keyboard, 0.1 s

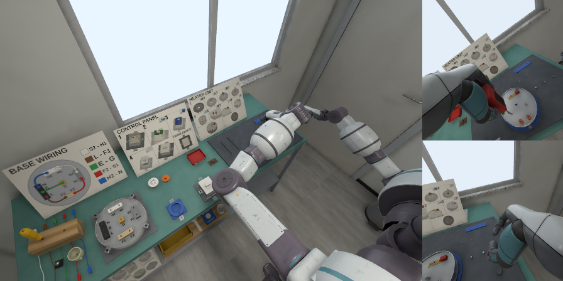R 571 898 909, -64 77 -4, -6 0 100, 6, tips 24 40 133, 27 77 135, 9 55 93. L 363 812 749, 1 100 1, 54 0 -84, 36, tips 16 -28 153, 29 -84 154, 7 -86 154. Base. Camera 1034, 3 78 63, 100 -3 0

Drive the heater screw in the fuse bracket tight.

R> x1 L> r2 x15
